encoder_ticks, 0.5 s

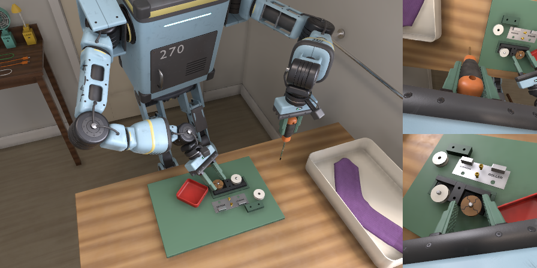R joints 78 33 -110 110 2 -59 -88, 457 -81 36, 67 26 -69, 36 -93 0, 46. L joints 96 26 -76 86 -100 100 42, 526 130 248, -1 1 -100, -28 -96 0, 31. Torso joints 480. Base. Camera 993 -450 942, -61 35 -72, 51 86 -1
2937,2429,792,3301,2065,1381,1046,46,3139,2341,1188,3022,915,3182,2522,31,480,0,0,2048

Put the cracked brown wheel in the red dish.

2936,2426,792,3297,2070,1378,1045,0,3140,2341,1188,3021,915,3183,2521,0,480,0,0,2048
